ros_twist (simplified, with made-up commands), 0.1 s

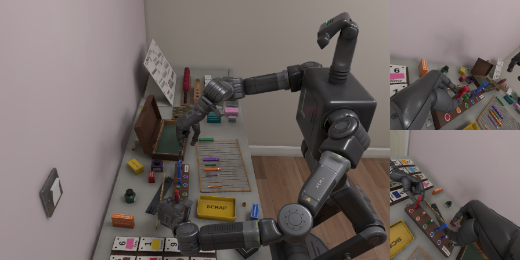R 526 86 249, 0 1 -100, 96 27 0, 11, tips 15 28 124, 15 65 126, 7 44 74, -10 41 66, -21 40 59. L 560 244 116, -25 -91 -34, -97 25 3, 3, tips 15 -34 125, 16 -59 126, 7 -45 63, -10 -43 56, -22 -42 51. Base. Camera 493 1087 980, 0 -83 -56, -100 -2 2

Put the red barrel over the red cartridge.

right_twist: {linear: {x: 0.000, y: 0.000, z: 0.000}, angular: {x: 0.00, y: 0.00, z: 0.00}}
right_gripper: {position: 0.011}
right_thumb: {thumb_x: 0.000, thumb_y: 0.000, thumb_z: 0.000}
right_index: {index_x: 0.000, index_y: 0.000, index_z: 0.000}
right_middle: {middle_x: 0.000, middle_y: 0.000, middle_z: 0.000}
right_ring: {ring_x: 0.000, ring_y: 0.000, ring_z: 0.000}
right_little: {little_x: 0.000, little_y: 0.000, little_z: 0.000}
left_twist: {linear: {x: 0.000, y: 0.000, z: 0.000}, angular: {x: 0.00, y: 0.00, z: 0.00}}
left_gripper: {position: 0.004}
left_thumb: {thumb_x: 0.000, thumb_y: 0.000, thumb_z: 0.000}
left_index: {index_x: 0.000, index_y: 0.000, index_z: 0.000}
left_middle: {middle_x: 0.000, middle_y: 0.000, middle_z: 0.000}
left_ring: {ring_x: 0.000, ring_y: 0.000, ring_z: 0.000}
left_little: {little_x: 0.000, little_y: 0.000, little_z: 0.000}
cmd_vel: {linear: {x: 0.000, y: 0.000}, angular: {z: 0.00}}
